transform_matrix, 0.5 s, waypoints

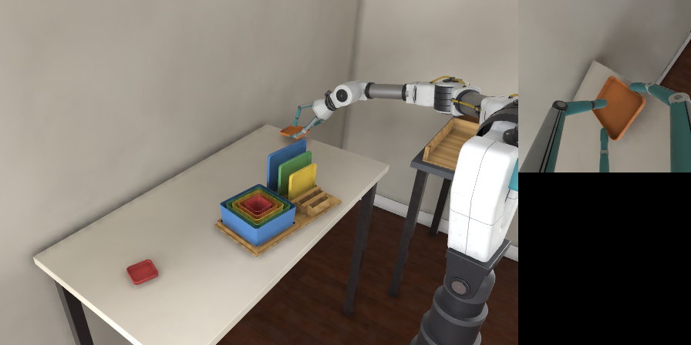R 872 -387 69, 74 8 -67, -67 -7 -74, 66, tips 0 -2 198, 51 28 199, -51 29 199. Base. Camera -164 867 844, 60 -60 -53, -71 -71 1
matrix: 0.101 -0.665 0.740 0.872 -0.995 -0.066 0.077 -0.387 -0.003 -0.744 -0.669 0.069; gripper: 0.066; thumb: 0.000 -0.002 0.198; index: 0.051 0.028 0.199; middle: -0.051 0.029 0.199
base: 0.000 0.000 0.000

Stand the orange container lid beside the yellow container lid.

matrix: 0.449 -0.535 0.716 0.828 -0.817 -0.570 0.086 -0.332 0.362 -0.623 -0.693 0.187; gripper: 0.051; thumb: 0.000 -0.001 0.197; index: 0.029 0.024 0.198; middle: -0.029 0.026 0.198
